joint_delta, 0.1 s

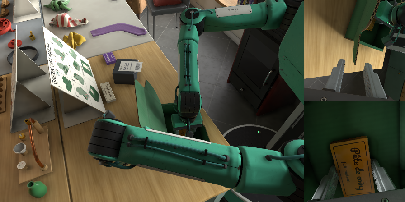R joints 85 13 -102 89 86 -77 -12, 561 30 18, -1 -1 -100, 100 -1 -1, 54. L joints 98 20 -96 41 122 -110 -51, 717 195 237, -43 -25 -87, -87 -15 47, 32. Torso joints 590. Base. Camera 740 477 798, -7 -64 -77, -99 15 -3

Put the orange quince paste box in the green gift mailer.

R499500500500500500500518 B500500500
